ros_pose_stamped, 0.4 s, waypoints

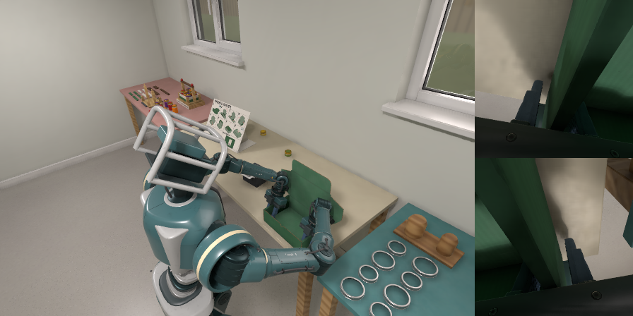R 478 -121 824, -36 0 -93, 1 -100 0, 30. L 480 126 823, -36 1 -93, -1 -100 -1, 30. Base. Camera -149 -639 1829, 43 71 -55, 82 -56 -8
right_pose: {position: {x: 0.4781, y: -0.1209, z: 0.8239}, orientation: {x: 0.983, y: 0.002, z: -0.184, w: 0.001}}
right_gripper: {position: 0.0297}
left_pose: {position: {x: 0.4796, y: 0.1260, z: 0.8234}, orientation: {x: -0.983, y: 0.004, z: 0.181, w: 0.005}}
left_gripper: {position: 0.0302}
base: {forward: 0.0000, left: 0.0000, turn_left: 0.000}

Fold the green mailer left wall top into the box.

right_pose: {position: {x: 0.4725, y: -0.1292, z: 0.8639}, orientation: {x: 0.980, y: 0.000, z: -0.200, w: 0.002}}
right_gripper: {position: 0.0437}
left_pose: {position: {x: 0.4713, y: 0.1316, z: 0.8634}, orientation: {x: -0.980, y: 0.009, z: 0.201, w: 0.005}}
left_gripper: {position: 0.0442}
base: {forward: 0.0004, left: -0.0002, turn_left: 0.000}
